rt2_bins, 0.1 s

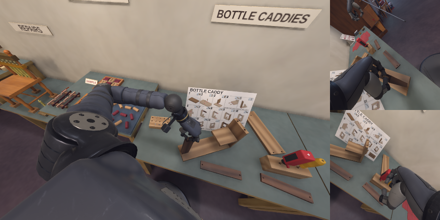R 468 -361 315, 0 1 -100, 88 48 1, 7, tips 18 31 106, 18 63 108, 7 44 74, -10 40 66, -21 39 59. L 363 110 213, 0 0 -100, -23 97 0, 0, tips 18 -34 106, 19 -53 107, 6 -45 62, -10 -43 56, -22 -42 51. Base. Head 40 51. Camera 108 49 726, 48 41 -77, 64 -77 0

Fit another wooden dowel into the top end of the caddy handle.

0 128 128 128 128 128 128 236 128 128 128 128 128 128 128 128 128 128 128 128 128 128 128 128 128 128 128 128 128 248 128 129 128 128 126 128 128 128 128 128 128 128 128 128 128 128 128 128 128 128
